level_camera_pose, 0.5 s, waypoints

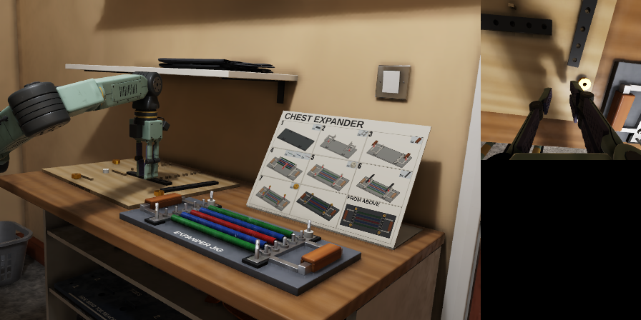R -257 277 1224, 1 100 0, 81 -1 -58, 32. Base. Camera 354, 1 19 98, 100 -5 0
R436569556501600500581499442032 B500500500

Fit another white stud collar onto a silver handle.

R421574604500600500585500447032
